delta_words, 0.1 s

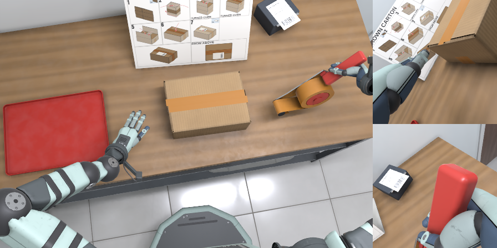R 450 971 434, -78 52 34, 61 51 61, 6, tips 12 26 103, 17 43 104, 6 46 103, -10 48 101. L -159 1100 240, 4 99 16, -31 16 -94, 25, tips 46 -87 63, 22 -120 81, 3 -129 85, -15 -120 85. Base. Camera 1222, 1 97 26, 100 -1 0

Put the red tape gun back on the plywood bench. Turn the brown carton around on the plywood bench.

R right 4 down 1 near 8 tipaway 3 ccw 10 tipright 5 close 6t502521492i500496499m497492495r501491495 L right 0 close 1t499500500i500500501m500500500r500498497 B500500500
